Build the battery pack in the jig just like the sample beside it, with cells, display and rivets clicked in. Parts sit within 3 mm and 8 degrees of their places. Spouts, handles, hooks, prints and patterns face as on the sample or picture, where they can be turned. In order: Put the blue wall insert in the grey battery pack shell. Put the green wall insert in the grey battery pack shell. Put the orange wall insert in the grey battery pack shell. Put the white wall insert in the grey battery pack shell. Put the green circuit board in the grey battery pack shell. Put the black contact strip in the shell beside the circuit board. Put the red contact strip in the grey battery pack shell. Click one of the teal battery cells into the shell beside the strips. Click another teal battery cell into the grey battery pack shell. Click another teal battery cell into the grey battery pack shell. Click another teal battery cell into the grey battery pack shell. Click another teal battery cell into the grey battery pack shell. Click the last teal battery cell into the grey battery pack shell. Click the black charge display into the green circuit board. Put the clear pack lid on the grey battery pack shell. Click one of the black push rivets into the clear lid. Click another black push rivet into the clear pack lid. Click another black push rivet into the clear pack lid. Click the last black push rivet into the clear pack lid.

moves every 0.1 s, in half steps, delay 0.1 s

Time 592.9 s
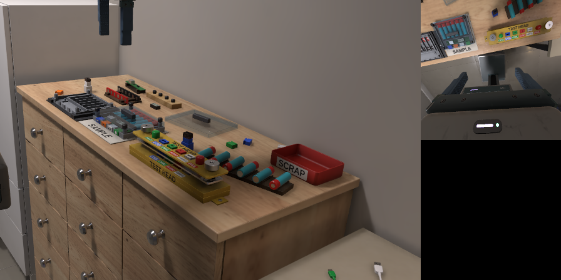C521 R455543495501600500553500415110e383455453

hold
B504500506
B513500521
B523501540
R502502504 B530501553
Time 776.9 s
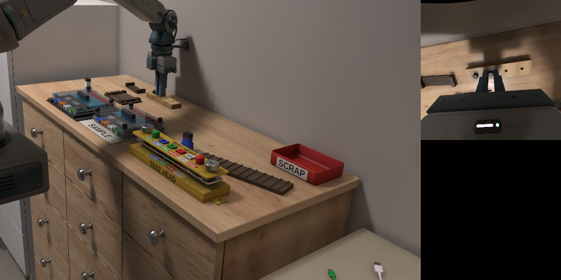C521 R471605611500600501555501417012e426515541

R500498500
R500490500
R500476500
R496452499
R490434496
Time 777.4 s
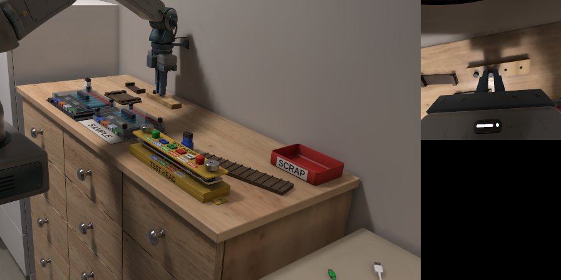C521 R471602611500600501555501417012e426514540

R467438489499498499500
R444458482
R416478474500498500500
R398492468499496501500
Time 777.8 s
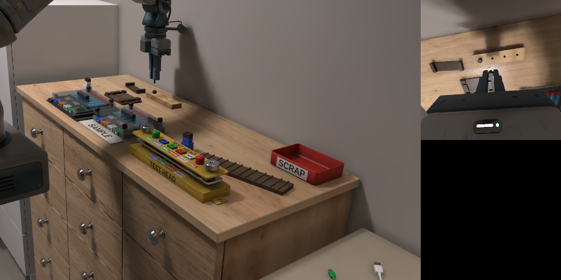C521 R464590609501600501556500417012e421503537

R386498463
R385500464500496500500
R383498463
R383498463500496500500
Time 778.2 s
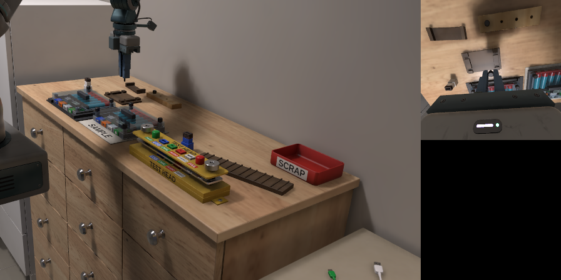C521 R440590602501600501558500419012e408489531

R385502464
R386508466499496501500
R392514465
R402518469499498501500
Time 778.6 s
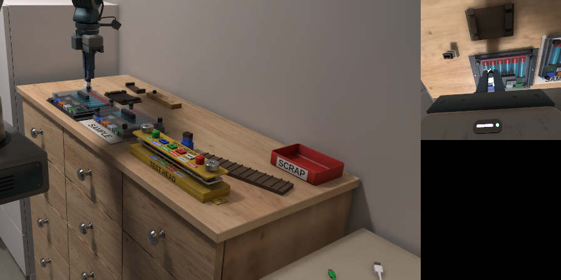C521 R415590594501600501560500420012e395480525

R421518475500498500500
R442516481500498500500
R465512488
R483506495
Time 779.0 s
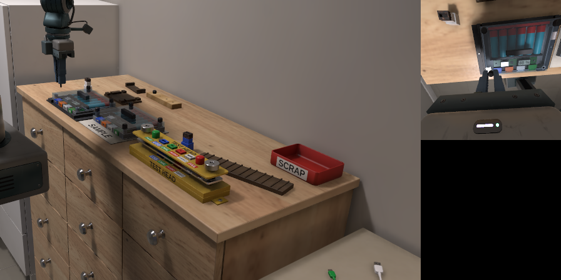C521 R397594589501600501562500421012e387478522

R493502499
hold
hold
hold
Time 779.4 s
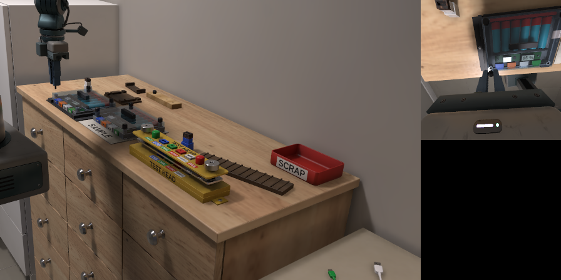C521 R395595588500600501562500421012e386478522

R500504500
R500508500
R500512500
R501514499
R501512499
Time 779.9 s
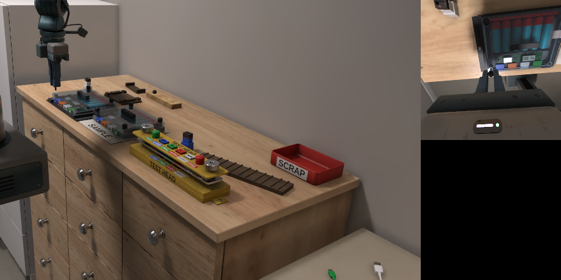C521 R395596588500600501562501421012e386478523

R500510500
R500510500e493506507
R500510500
R500510500
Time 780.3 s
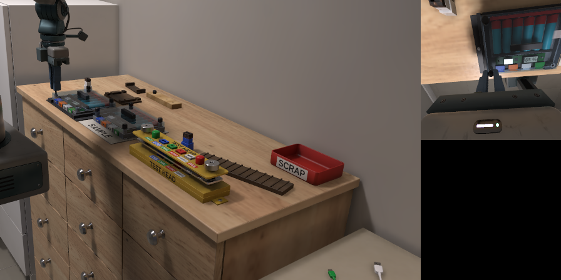C521 R395599588500600501562500421012e386480525

R500510500
R500512500
R500516500
R501522499
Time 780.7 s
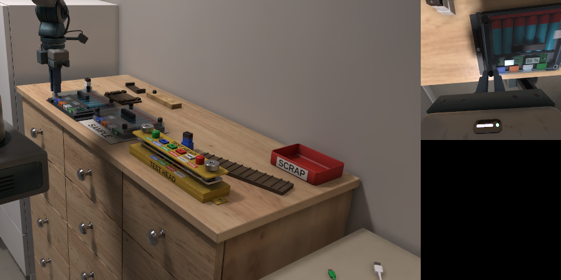C521 R395601588500600501562501421012e385480526

R501528499
R501530499
hold
hold
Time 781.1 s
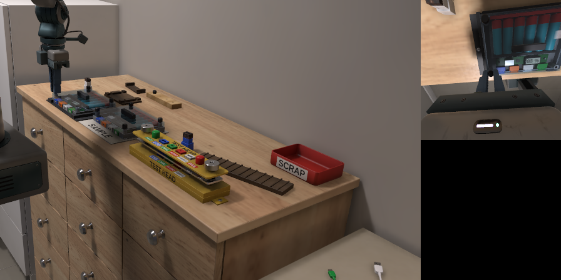C521 R395601588500600502562501421012e386481526

R500520500
R500512500
R500506500
R500500500500500500510
hold
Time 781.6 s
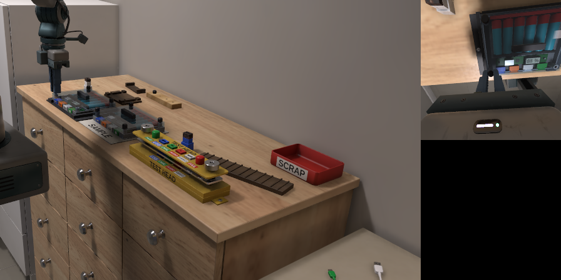C521 R395601588500600501562501421013e386481526

hold
R501498499
R501496499
R500488500
R500478500
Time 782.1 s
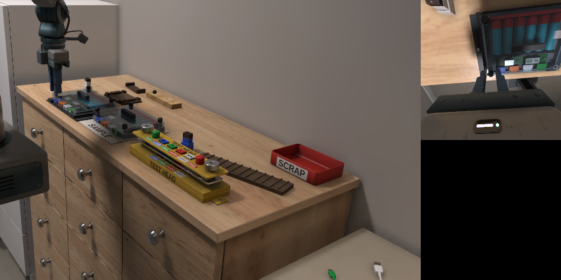C521 R395601588500600501562501421022e386480525

R504462501
R512452505500500500504
R533462514
R558482525
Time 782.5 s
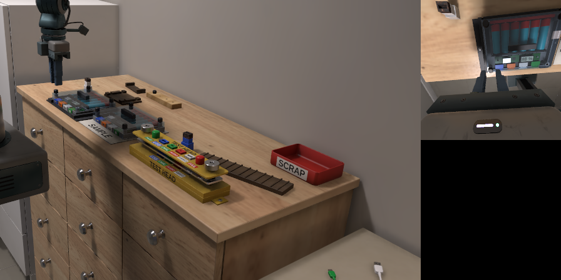C521 R396593589500600501562501421022e386477522

R584496538500502500500
R602500545500504500500
R610500547500504500500
R610500547500504500500
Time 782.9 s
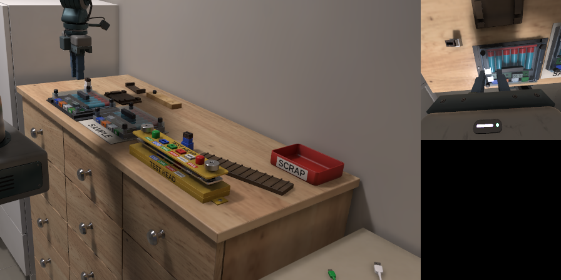C521 R413591596500600501561500420026e394481526

R610500547500504500500
R613502547
R613508547500502500500
R609514546500504500500
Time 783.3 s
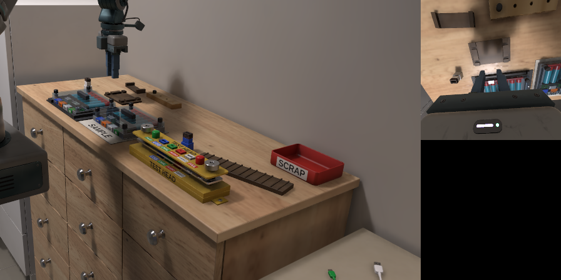C521 R437591606500600500559500419026e406492534

R597520544501504499500
R586524539
R565524529501502499500
R545520519
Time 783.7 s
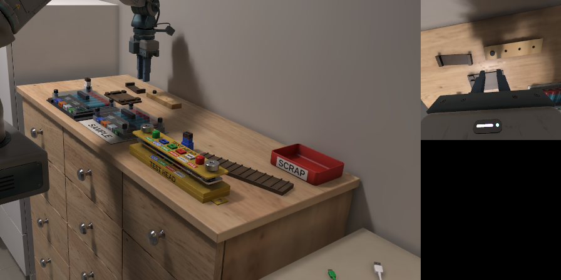C521 R459595615500600500557500418026e419509541

R525512511
hold
R503500503
hold
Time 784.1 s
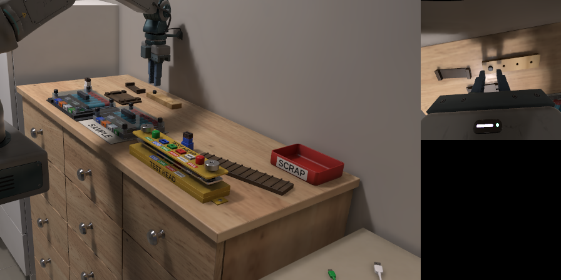C521 R466598617501600500556500417026e424517543

hold
hold
R499508499
R500518500
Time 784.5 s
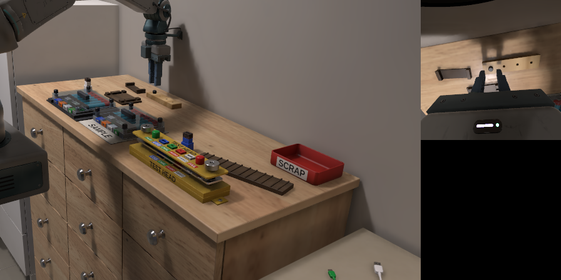C521 R466598618501600500556500417026e424517543

R500528500
R500530500
R500524500
R500514500
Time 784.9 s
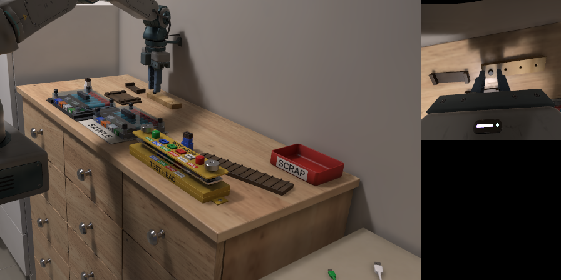C521 R466604618501600500556500417026e424519544

hold
R500500500500500500474
hold
hold
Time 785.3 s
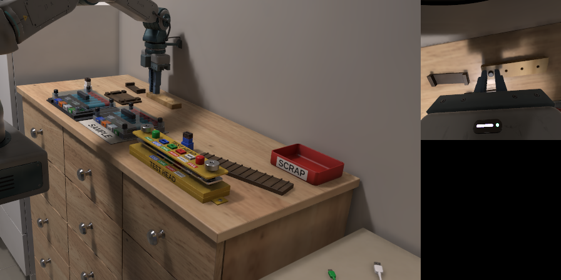C521 R466605618501600500556500417012e424520544

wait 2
R500490497
R500476497
R497450497
R494434492
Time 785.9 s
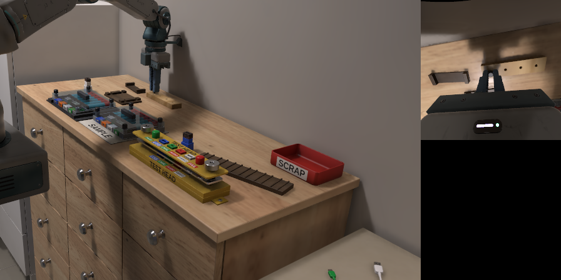C521 R466602617501600500556500417011e424519544

R479440473
R465458452500498500500
R446476431
R433490413499496501500
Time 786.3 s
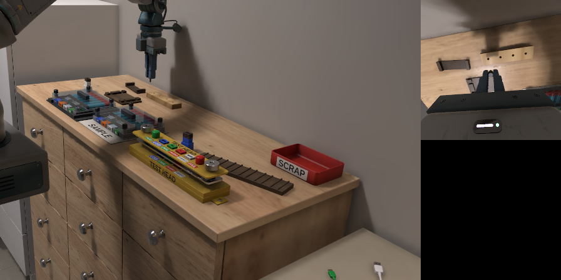C521 R461591612501600501557500418011e420505538

R426498405499496501500
R425500404e450420445
R425502401499498501500
R425502401499496501500
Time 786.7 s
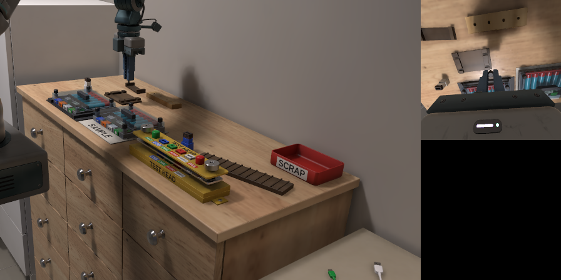C521 R446589593501600501558501419011e410484526

R426504402
R428508404497496500500
R433514413
R442520424
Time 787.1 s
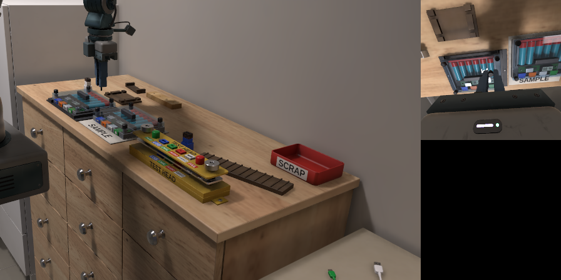C521 R429590572501600501561501421011e401472513

R457520443500498500500
R471516461
R483510477
R492506491
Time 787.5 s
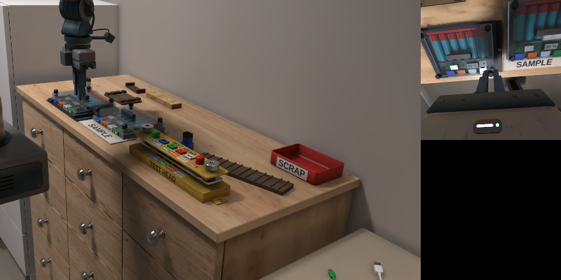C521 R419594559501600501562500421011e397468507

hold
hold
hold
R500504500
R500506500
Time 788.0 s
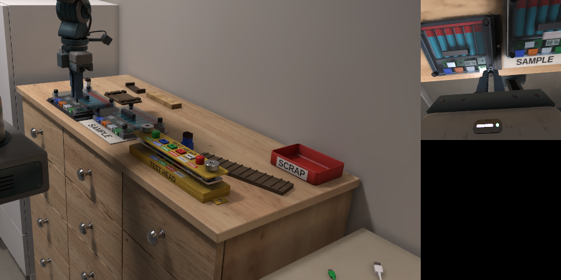C521 R418595558501600501562500421011e397467507

R500510500
R500514500
R500514500
R500512500
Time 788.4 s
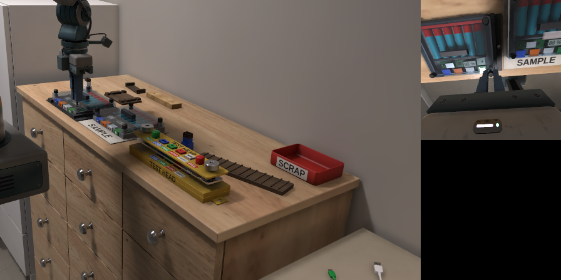C521 R418597558501600501562500421011e397468509

R500510500
R500510500
R500510500
R501510499
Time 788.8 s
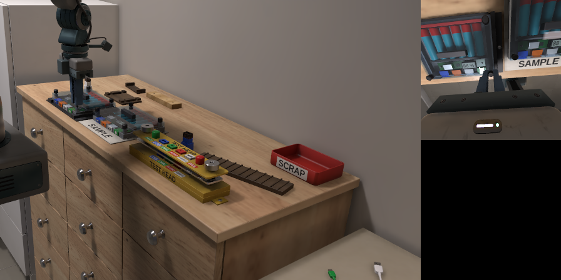C521 R418600558501600501562500421011e398470510

R501510499
R501516499
R501522499
R500526500
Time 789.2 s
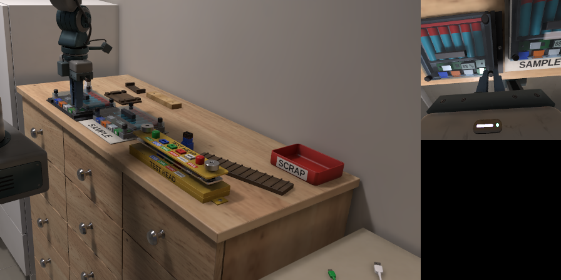C521 R418601558501600501562501421011e398470511

hold
R500526500
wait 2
R500520500
R500512500
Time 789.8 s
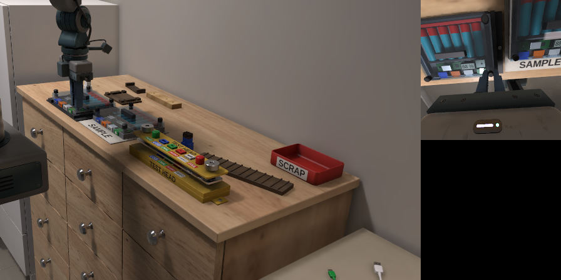C521 R418601558501600502562501421012e398470512

R500506500
R500500500499498501510
hold
R501500499500500500500
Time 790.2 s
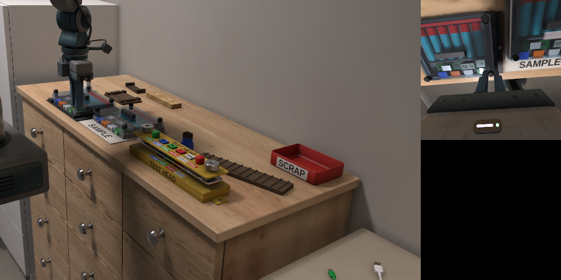C521 R418601558500600501562500422022e398470511

hold
R500496500
R500490500
R500478500
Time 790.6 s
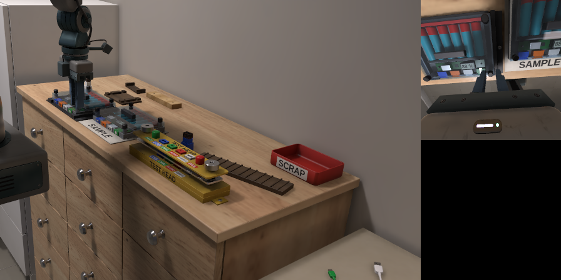C521 R418601558500600501562500422022e398470511

R498452493
R495428482500500500540
R488414457500500500540
R482412436500500500540
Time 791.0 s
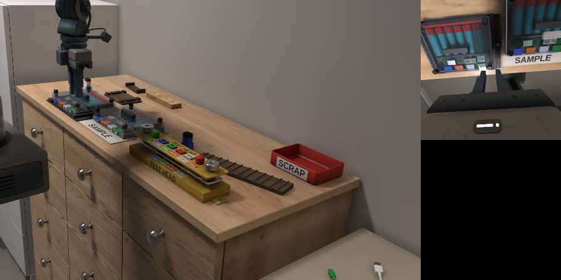C521 R417591557500600501562500422024e396465503

R480426432500500500535
R484446443
R491472465
R496488486
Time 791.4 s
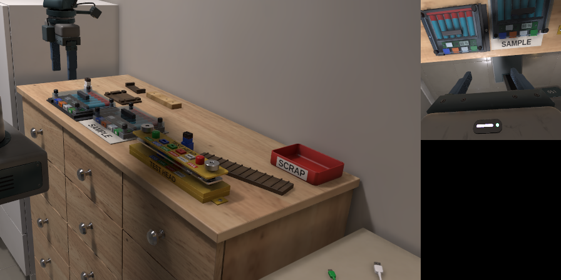C521 R414575543501600502562501422090e392457481

hold
R500500500
hold
hold
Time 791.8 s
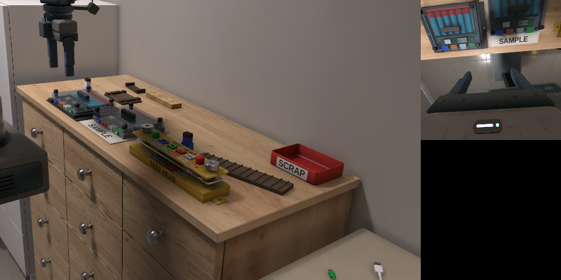C521 R413573542500600501562501422090e392457478

hold
hold
hold
hold
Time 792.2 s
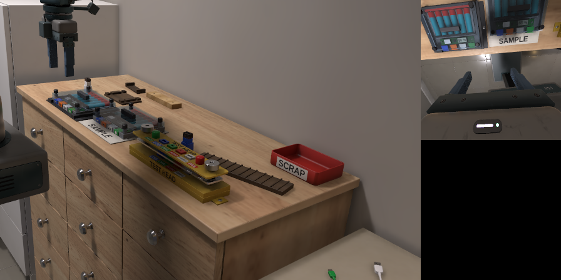C521 R413573542500600501562500422090e392457478

hold
hold
hold
hold
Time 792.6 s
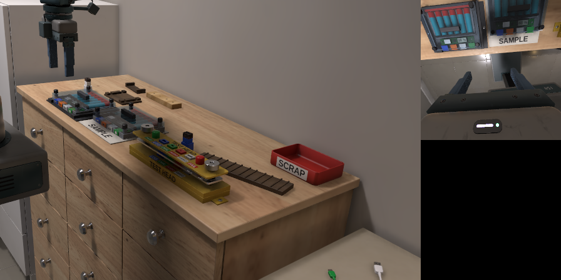C521 R413573542500600501562500422090e392457478

done
